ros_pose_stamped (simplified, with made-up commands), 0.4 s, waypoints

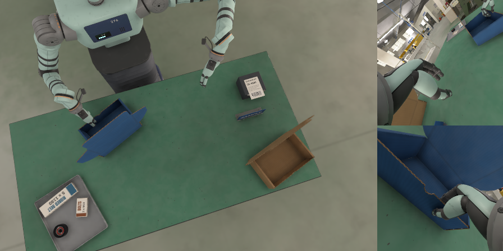R 373 -257 59, 0 0 -100, 95 31 0, 2, tips 12 30 105, 18 44 106, 4 45 106. L 446 322 242, 13 -12 -98, -69 70 -17, 36, tips 12 -14 105, 18 -64 105, 4 -63 105. Base. Camera 856 76 1259, -23 9 -97, 37 93 0
right_pose: {position: {x: 0.3734, y: -0.2570, z: 0.0586}, orientation: {x: 0.586, y: 0.810, z: 0.001, w: 0.001}}
right_gripper: {position: 0.0020}
right_thumb: {thumb_x: 0.0119, thumb_y: 0.0301, thumb_z: 0.1050}
right_index: {index_x: 0.0176, index_y: 0.0441, index_z: 0.1057}
right_middle: {middle_x: 0.0036, middle_y: 0.0453, middle_z: 0.1056}
left_pose: {position: {x: 0.4455, y: 0.3224, z: 0.2420}, orientation: {x: -0.379, y: 0.921, z: -0.080, w: 0.035}}
left_gripper: {position: 0.0364}
left_thumb: {thumb_x: 0.0125, thumb_y: -0.0145, thumb_z: 0.1048}
left_index: {index_x: 0.0178, index_y: -0.0636, index_z: 0.1051}
left_middle: {middle_x: 0.0036, middle_y: -0.0634, middle_z: 0.1050}
base: {forward: 0.0000, left: 0.0000, turn_left: 0.000}

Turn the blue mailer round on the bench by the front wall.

right_pose: {position: {x: 0.3808, y: -0.2606, z: 0.1163}, orientation: {x: 0.567, y: 0.824, z: 0.000, w: 0.001}}
right_gripper: {position: 0.0313}
right_thumb: {thumb_x: 0.0125, thumb_y: 0.0152, thumb_z: 0.1040}
right_index: {index_x: 0.0182, index_y: 0.0624, index_z: 0.1048}
right_middle: {middle_x: 0.0035, middle_y: 0.0615, middle_z: 0.1046}
left_pose: {position: {x: 0.4455, y: 0.3221, z: 0.2422}, orientation: {x: -0.379, y: 0.921, z: -0.080, w: 0.035}}
left_thumb: {thumb_x: 0.0126, thumb_y: -0.0147, thumb_z: 0.1048}
left_index: {index_x: 0.0179, index_y: -0.0640, index_z: 0.1051}
left_middle: {middle_x: 0.0035, middle_y: -0.0639, middle_z: 0.1050}
base: {forward: -0.0001, left: 0.0000, turn_left: 0.000}
